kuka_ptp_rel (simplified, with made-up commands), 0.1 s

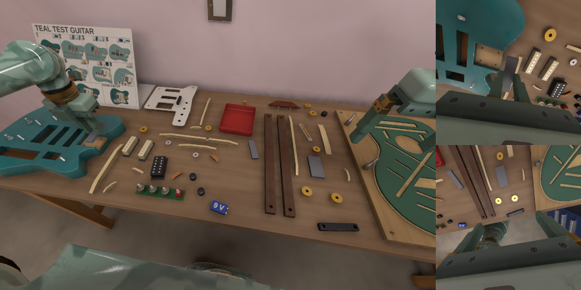R joints 116 61 -88 120 -117 126 -163, 393 -265 1120, 0 0 -100, 0 -100 0, 110. L joints 76 77 -71 99 121 -109 62, 436 459 970, -1 -1 -100, 9 -100 1, 21. Torso joints 330. Base. Head 10 52. Camera 143 13 1359, 61 11 -79, 17 -98 0

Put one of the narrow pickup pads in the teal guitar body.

L: PTP_REL {A1 -0.65, A2 0.34, A3 0.78, A4 -4.72, A5 -0.24, A6 0.50, A7 -6.11}
L: GRIP(0.0)
